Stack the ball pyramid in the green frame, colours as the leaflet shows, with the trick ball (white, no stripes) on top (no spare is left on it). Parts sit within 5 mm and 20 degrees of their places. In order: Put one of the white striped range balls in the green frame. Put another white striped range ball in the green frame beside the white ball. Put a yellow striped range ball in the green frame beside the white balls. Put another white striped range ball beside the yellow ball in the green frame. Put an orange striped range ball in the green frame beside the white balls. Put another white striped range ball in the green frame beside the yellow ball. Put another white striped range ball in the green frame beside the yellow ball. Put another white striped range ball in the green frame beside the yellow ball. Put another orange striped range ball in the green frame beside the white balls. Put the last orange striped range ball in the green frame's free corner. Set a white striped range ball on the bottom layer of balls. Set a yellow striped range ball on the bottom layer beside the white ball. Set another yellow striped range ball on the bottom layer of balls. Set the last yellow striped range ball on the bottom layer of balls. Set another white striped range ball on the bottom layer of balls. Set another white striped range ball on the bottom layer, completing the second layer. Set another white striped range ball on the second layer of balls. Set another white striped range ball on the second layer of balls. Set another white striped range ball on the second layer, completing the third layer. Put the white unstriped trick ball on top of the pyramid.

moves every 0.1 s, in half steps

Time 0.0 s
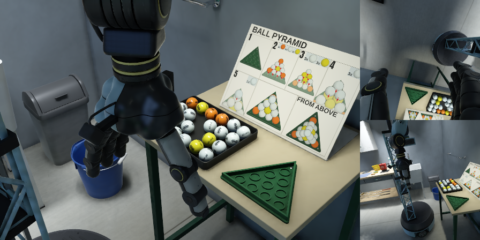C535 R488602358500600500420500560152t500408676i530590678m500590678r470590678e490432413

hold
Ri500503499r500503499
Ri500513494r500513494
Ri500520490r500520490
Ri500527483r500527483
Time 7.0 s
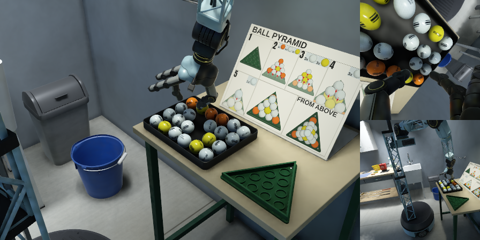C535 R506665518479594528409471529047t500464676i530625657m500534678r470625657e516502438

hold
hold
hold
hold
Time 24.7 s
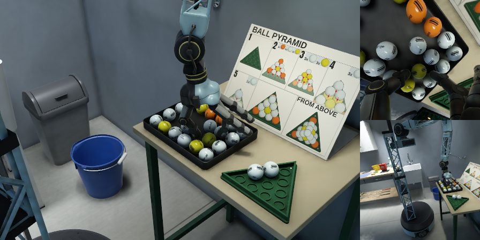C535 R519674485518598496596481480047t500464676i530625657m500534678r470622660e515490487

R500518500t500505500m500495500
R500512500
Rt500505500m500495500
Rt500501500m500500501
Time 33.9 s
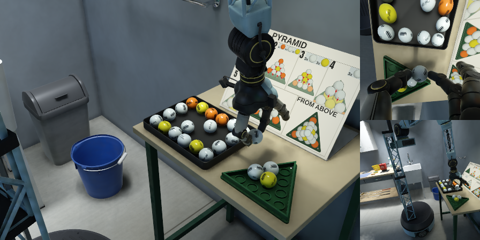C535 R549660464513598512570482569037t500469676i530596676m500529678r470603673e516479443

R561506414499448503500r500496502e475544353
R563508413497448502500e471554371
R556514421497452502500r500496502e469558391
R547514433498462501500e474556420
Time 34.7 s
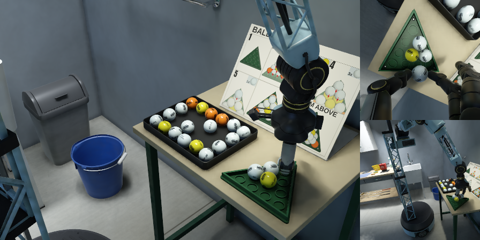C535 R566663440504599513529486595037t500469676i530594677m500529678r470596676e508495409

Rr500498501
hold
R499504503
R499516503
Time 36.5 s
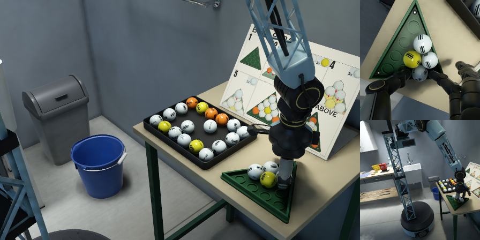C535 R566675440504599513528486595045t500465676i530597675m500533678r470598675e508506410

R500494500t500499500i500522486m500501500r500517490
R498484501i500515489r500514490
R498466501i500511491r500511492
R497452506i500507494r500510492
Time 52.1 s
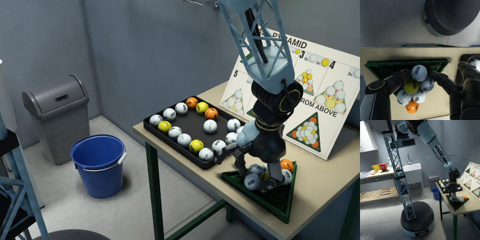C535 R545675436492599511439486578045t500464676i530603672m500533678r470603672e500508395

R500470500i500519488r500519488
R498454504i500514490r500514490e496460489
R494448517500496500500i500510492r500510492
R486456536501494502500i500507494r500507494
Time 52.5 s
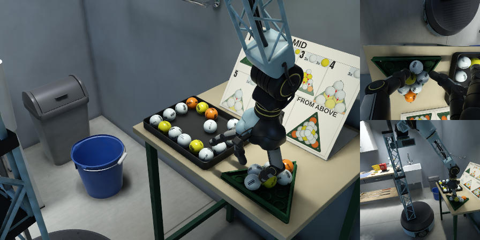C535 R545665438492599511437486577046t500464676i530621660m500533678r470621660e500500394

R479472563501488502500
R472488583502484503500i500502498r500502498
R467496595502482503500
R467498598501482502500e528496556
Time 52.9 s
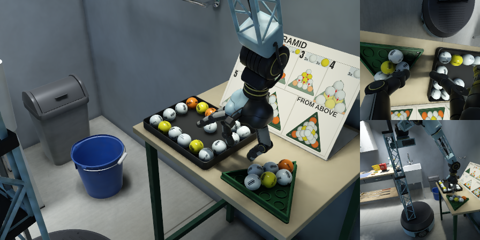C535 R538663456489599511429485569046t500464676i530624657m500533678r470624657e505495404

R467498598501482502500i500501500r500501500
R467500598501482502500
R465502599502480503500
R465500599504480502500
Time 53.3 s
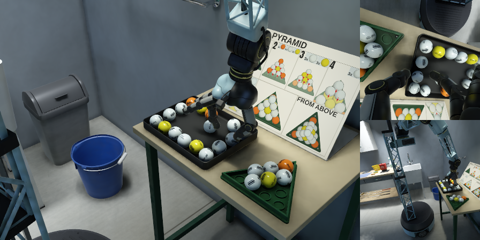C535 R531663477486599510420483558046t500464676i530625657m500534678r470625657e511495418

R467500598503482501500
R467502595501482502500
R471504589501484502500
R473506573501486502500e511516547
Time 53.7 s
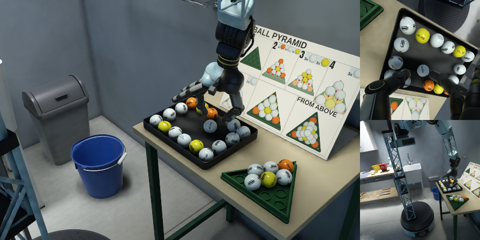C535 R524664497484598509414482547046t500464676i530625657m500534678r470625657e516495434

R483504547501492502500e506518527
R491504524501496502500e503510512
hold
hold
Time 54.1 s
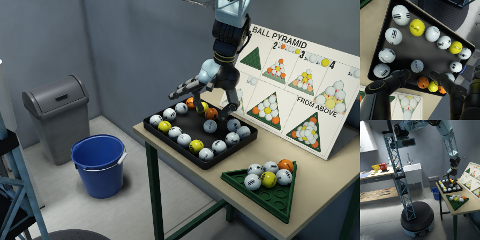C535 R522664502483598508412481544046t500464676i530625657m500534678r470625657e516497438

hold
R500514500
R499528503
R499538503
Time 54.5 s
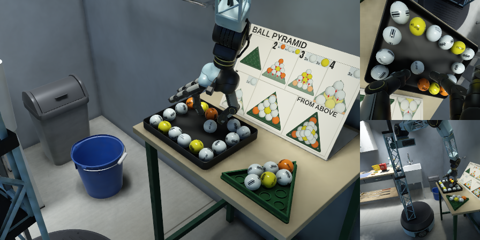C535 R522668502483598509413481544046t500464676i530625657m500534678r470625657e517500439

R500538500
R499536498
R500528500t500502500m500499500
R500518500t500505500m500496500
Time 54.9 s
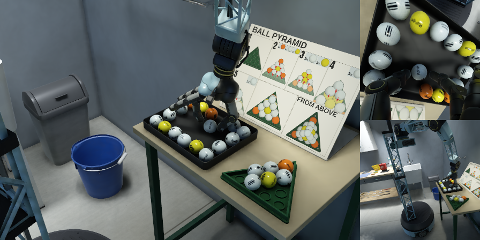C535 R522675502482598509413480544045t500465676i530625657m500533678r470625657e516507440

R500510500
Rt500505500m500496500
Rt500505500m500496500
R500500500t500502499
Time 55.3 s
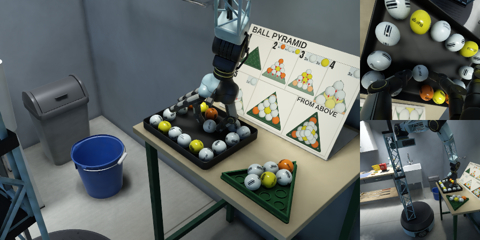C535 R522676502483598509413481544038t500469676i530625657m500531678r470625657e516508441

Rt500504499i500497503m500492498r500497503
Rt500506498i500493506m500487496r500492506
R500496500i500492507r500492507
R501488497500498500500t500508498i500492506m500488497r500492506
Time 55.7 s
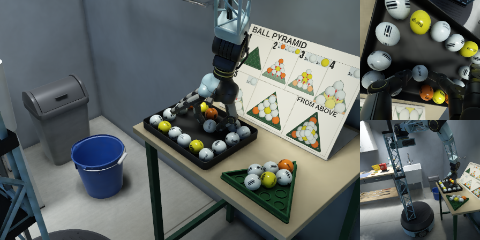C535 R522676502483598509412481544037t500469676i530618663m500529678r470618663e516508441

R506468483500496500500i500492506r500492506
R514450464500492500500i500492506r500492506e496460461
R525442439499486498500i500492505r500492505e490454439
R533448421499480498500i500493504r500493505e485460423
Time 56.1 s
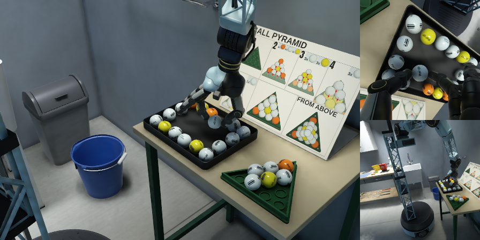C535 R526665492483598507409482537036t500469676i530608670m500529678r470608670e516500433

R536464410500478500500e481476423
R536482407500478500500i500494503r500496502e480496426
R540492405499478498500i500493504r500502499e478502430
R538500406499478498500i500493503r500502498
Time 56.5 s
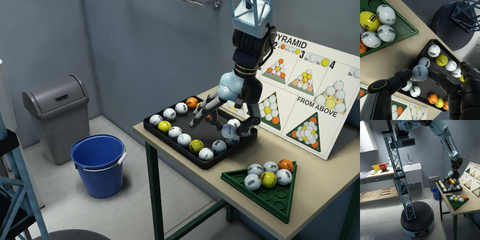C535 R535662472483599504404483521036t500469676i530600674m500529678r470606672e511497417

R538500406499478498500i500495502r500499500
R539498408499478498500i500496501r500498501
R538500406499478498500i500497501r500495503
R538500406499478498500e473512446
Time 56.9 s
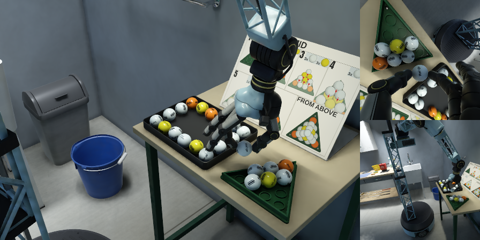C535 R543662452484599501401484505036t500469676i530595676m500529678r470602673e506499406

R537500405499478498500e475518450
R536502407500478496500e476516454
R533506418500480496500
R530506432499484498500
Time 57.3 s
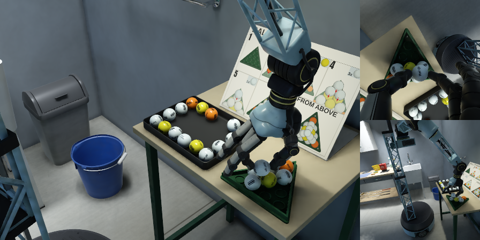C535 R551662433486599499402486489036t500469676i530595676m500529678r470600674e501502395

R518510455499490498500
R512502477499496498500
R502500492
R499500498
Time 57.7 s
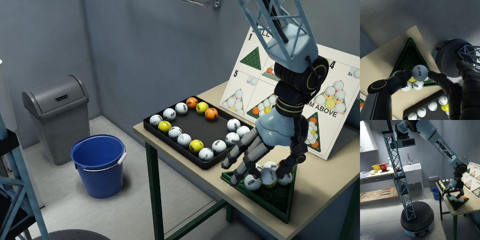C535 R553663428486599498402486486036t500469676i530595676m500529678r470600674e500504393

hold
hold
R503512498
R505528497
